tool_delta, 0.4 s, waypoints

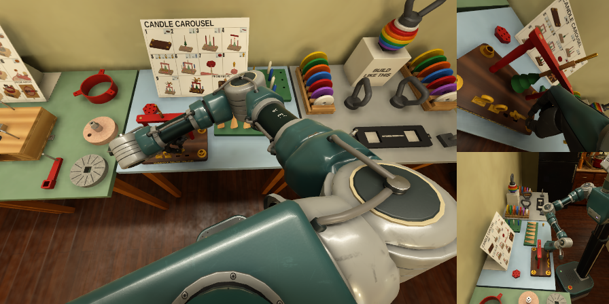R -179 591 286, 34 94 -3, 12 -1 99, 0, tips 15 36 124, 16 55 126, 7 44 72, -10 41 64, -21 40 58. Base. Camera 1500, 0 91 42, 100 0 0

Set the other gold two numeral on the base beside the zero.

R518495493493465492500t500502499i501498499m500500500r500500500l500500500 B500500500
